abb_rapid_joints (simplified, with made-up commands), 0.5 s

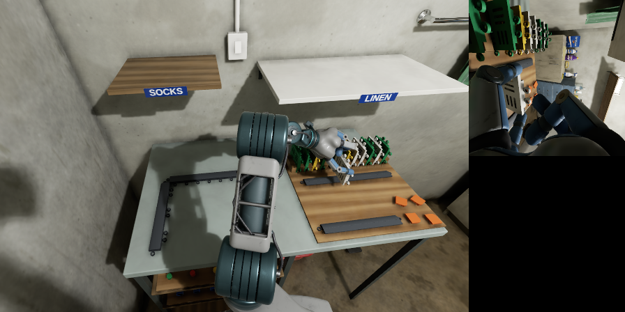R joints -37 56 33 98 64 5 84, 525 -328 1005, -2 -94 -35, -72 -23 66, 35, tips 0 -71 158, -23 0 96, 0 -16 125, -74 0 160. Torso joints 517. Base. Camera 22 150 1495, 73 -11 -67, -15 -99 0
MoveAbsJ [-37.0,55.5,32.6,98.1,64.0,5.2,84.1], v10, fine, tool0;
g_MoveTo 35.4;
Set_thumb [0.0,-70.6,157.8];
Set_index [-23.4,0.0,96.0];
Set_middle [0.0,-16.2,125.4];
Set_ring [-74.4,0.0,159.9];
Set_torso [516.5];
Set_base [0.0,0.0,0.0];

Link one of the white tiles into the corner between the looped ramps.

MoveAbsJ [-48.1,64.1,16.7,116.0,60.0,12.6,87.6], v300, fine, tool0;
g_MoveTo 20.5;
Set_thumb [0.0,-58.7,158.6];
Set_index [-23.2,0.0,97.9];
Set_middle [0.0,-19.6,120.8];
Set_ring [-56.6,0.0,161.2];
Set_base [0.2,0.0,0.0];
